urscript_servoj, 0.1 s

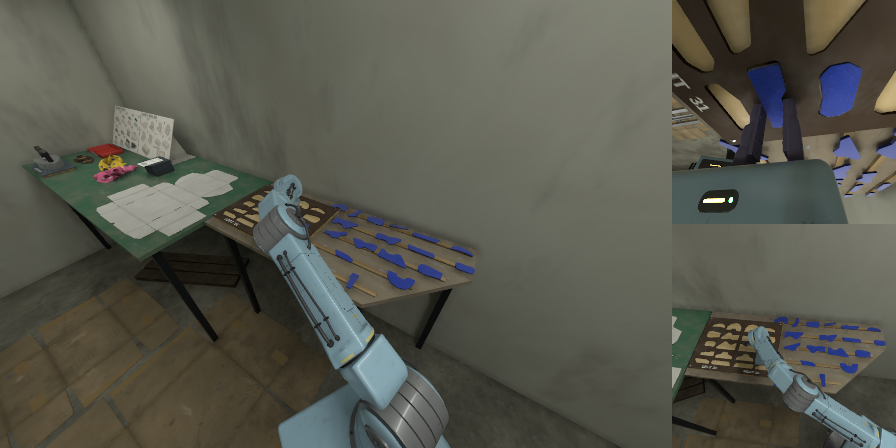R joints -17 63 -47 58 18 87 100, 732 -10 34, 1 1 -100, 53 -85 0, 20. Torso joints 420. Head -26 38. Camera 17 146 620, 71 -35 -62, -44 -90 0
servoj([-0.3041, 1.1048, -0.8140, 1.0094, 0.3103, 1.5254, 1.7368])
rq_move(183)
set_torso([0.420])
set_head([-0.4555, 0.6634])

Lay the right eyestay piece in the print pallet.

servoj([-0.3043, 1.1067, -0.8128, 1.0117, 0.3136, 1.5206, 1.7370])
rq_move(194)
